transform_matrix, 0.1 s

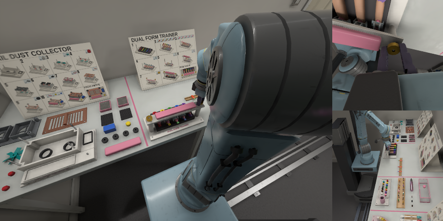R 318 -134 115, -1 1 -100, 46 -89 -1, 24. Base. Camera 12 155 502, 61 -26 -75, -38 -92 0
matrix: 0.887 0.461 -0.006 0.318 0.461 -0.887 0.007 -0.134 -0.002 -0.009 -1.000 0.115; gripper: 0.024
base: 0.000 0.000 0.000

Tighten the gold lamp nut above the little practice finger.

matrix: 0.998 0.061 -0.003 0.323 0.061 -0.998 0.009 -0.133 -0.002 -0.009 -1.000 0.115; gripper: 0.014
